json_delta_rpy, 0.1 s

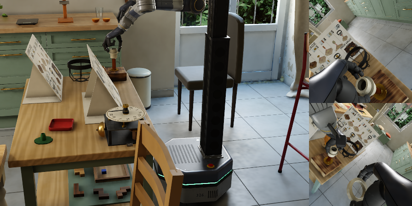R 414 -158 1092, 0 0 -100, 94 34 0, 53, tips 15 11 124, 24 78 125, 6 79 125, -10 43 56, -22 42 50. L 506 37 975, -1 0 -100, -100 8 1, 47, tips 15 -16 124, 23 -78 125, 6 -78 125, -10 -41 66, -22 -39 60. Base. Camera 577 2427 1576, -12 -92 -36, -99 13 1

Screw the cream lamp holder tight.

{"right": {"position": {"x": 0.1, "y": -0.4, "z": -0.1}, "grip": 0.39}, "left": {"position": {"x": 0.0, "y": -0.5, "z": 0.3}, "rotation": {"roll": 0.1, "pitch": 0.0, "yaw": 10.7}}}
